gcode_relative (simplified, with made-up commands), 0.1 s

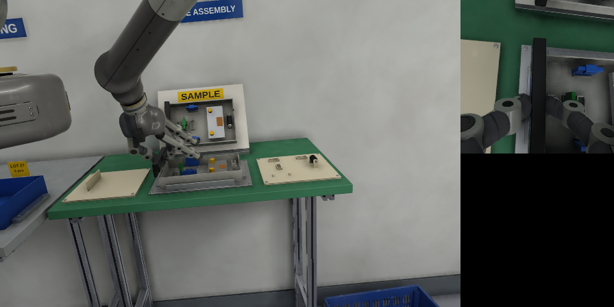R 435 245 72, 39 34 -86, 77 -62 10, 9, tips 0 -17 175, 30 102 174, 0 16 177, -30 109 170. Base. Camera 48 -560 338, 59 75 -31, 76 -64 -8

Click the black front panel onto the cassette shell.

G91 G1 X0.2 Y0.3 Z-2.5 A0.0 B0.0 C0.0 S0.0
